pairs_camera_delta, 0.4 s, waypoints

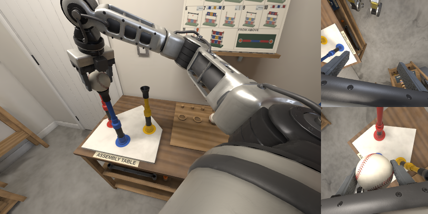R -225 -90 396, -24 61 76, 60 -52 61, 72. L -302 25 -7, 0 76 64, -73 44 -52, 110. Base. Head -43 40. Camera 585, 0 -77 -64

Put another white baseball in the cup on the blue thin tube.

R: position x=+0 y=+2 z=+1 rotation rx=+0.0 ry=+0.0 rz=+0.0 grip=-10 | L: position x=+0 y=+0 z=+0 | base forward=+0 left=+0 turn_left=+0.0 | head pan=+0.1 tilt=+0.0
